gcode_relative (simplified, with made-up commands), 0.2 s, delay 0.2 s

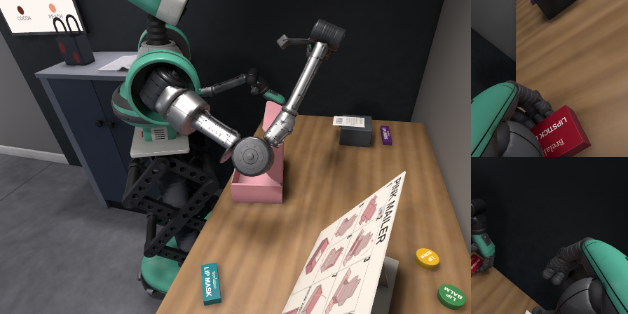R 488 -140 344, 14 39 -91, 30 86 42, 37, tips 15 21 124, 21 73 125, 4 73 125, -12 73 122, -27 75 109. L 476 186 17, 0 0 -100, -94 34 0, 48, tips 15 -12 125, 21 -74 126, 4 -76 125, -12 -75 122, -27 -90 109. Base. Camera 114 -975 649, 10 82 -57, 98 -19 -9

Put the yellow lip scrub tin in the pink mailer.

T1 G91 G1 X0.0 Y0.0 Z0.0 A0.0 B0.0 C0.0 S36.8
T2 G91 G1 X-0.1 Y0.0 Z23.1 A0.0 B0.0 C0.0 S30.4
T2 M100 (index) -0.9 3.3 -0.2
T2 M100 (middle) 0.0 3.0 -0.5
